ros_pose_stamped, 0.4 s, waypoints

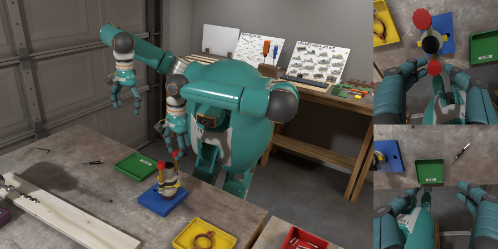R 384 -222 271, 0 0 -100, -1 -100 0, 79, tips 0 -49 145, 12 48 146, -12 48 147. L 415 26 187, 0 0 -100, -26 -97 0, 30, tips 0 24 146, 12 -23 147, -12 -22 146. Base. Camera 1101 511 721, -75 -48 -45, -56 83 4
right_pose: {position: {x: 0.3835, y: -0.2223, z: 0.2712}, orientation: {x: 1.000, y: -0.005, z: -0.001, w: 0.001}}
right_gripper: {position: 0.0793}
right_thumb: {thumb_x: 0.0000, thumb_y: -0.0486, thumb_z: 0.1454}
right_index: {index_x: 0.0115, index_y: 0.0477, index_z: 0.1464}
right_middle: {middle_x: -0.0115, middle_y: 0.0480, middle_z: 0.1468}
left_pose: {position: {x: 0.4146, y: 0.0256, z: 0.1867}, orientation: {x: 0.991, y: -0.131, z: -0.002, w: 0.001}}
left_gripper: {position: 0.0297}
left_thumb: {thumb_x: 0.0000, thumb_y: 0.0240, thumb_z: 0.1456}
left_index: {index_x: 0.0115, index_y: -0.0231, index_z: 0.1467}
left_middle: {middle_x: -0.0115, middle_y: -0.0225, middle_z: 0.1463}
base: {forward: 0.0000, left: 0.0000, turn_left: 0.000}

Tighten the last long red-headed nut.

right_gripper: {position: 0.0799}
right_thumb: {thumb_x: 0.0000, thumb_y: -0.0488, thumb_z: 0.1453}
right_index: {index_x: 0.0115, index_y: 0.0481, index_z: 0.1464}
right_middle: {middle_x: -0.0115, middle_y: 0.0484, middle_z: 0.1468}
left_pose: {position: {x: 0.4165, y: 0.0263, z: 0.1864}, orientation: {x: 0.940, y: 0.340, z: -0.003, w: -0.001}}
left_thumb: {thumb_x: 0.0000, thumb_y: 0.0244, thumb_z: 0.1455}
left_index: {index_x: 0.0115, index_y: -0.0231, index_z: 0.1470}
left_middle: {middle_x: -0.0115, middle_y: -0.0224, middle_z: 0.1462}
base: {forward: -0.0001, left: -0.0001, turn_left: 0.000}
